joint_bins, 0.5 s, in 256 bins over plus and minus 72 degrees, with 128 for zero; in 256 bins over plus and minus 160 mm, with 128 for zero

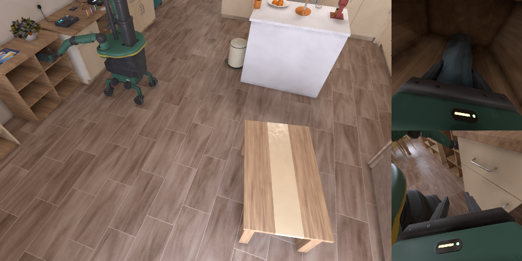R joints 28 23 -27 137 57 75 15, 328 -236 696, 35 74 -57, 91 -42 0, 45. L joints 15 92 3 39 145 21 26, 852 340 521, 92 2 -38, 2 -100 0, 77. Torso joints 343. Base. Camera -1683 2042 2103, 22 -61 -76, -94 -35 0

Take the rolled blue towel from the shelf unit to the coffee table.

128 128 128 128 128 128 128 105 128 128 128 127 127 128 129 126 128 128 128 128
